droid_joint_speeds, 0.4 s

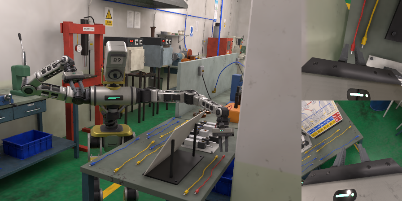R joints 139 75 -79 132 114 -85 37, 319 -207 345, 62 34 -71, 48 -88 0, 38. L joints 100 68 -110 54 106 -65 -59, 517 585 49, 33 -1 -94, -63 -75 -21, 20. Torso joints 357. Base. Camera 1967 -142 672, -96 20 -22, 19 98 4

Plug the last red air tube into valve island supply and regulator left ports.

[0.00, 0.00, 0.00, 0.00, 0.00, 0.00, 0.00, 0.66, -0.13, 0.03, 0.01, 0.04, 0.01, 0.14, 0.04, 0.82, 0.000, 0.000, 0.000, 0.000]
